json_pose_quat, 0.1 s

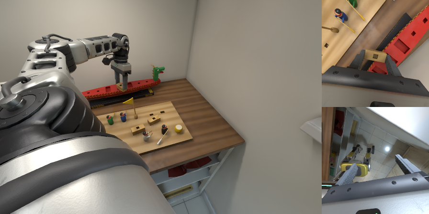R 280 -210 404, 0 0 -100, 30 -95 0, 110. L 287 654 124, -21 -2 -98, -14 99 1, 57. Base. Head 52 42. Camera 92 66 480, 47 59 -66, 78 -62 0
{"right": {"position": [0.280, -0.210, 0.404], "rotation": [0.001, 0.989, 0.151, 0.000], "gripper": 0.110}, "left": {"position": [0.287, 0.654, 0.124], "rotation": [0.107, 0.070, -0.992, 0.004], "gripper": 0.057}, "base": [0.000, 0.000, 0.000], "head": [0.900, 0.726]}

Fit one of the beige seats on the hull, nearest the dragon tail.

{"left": {"position": [0.260, 0.697, 0.130], "rotation": [0.119, -0.052, -0.991, -0.008], "gripper": 0.047}}
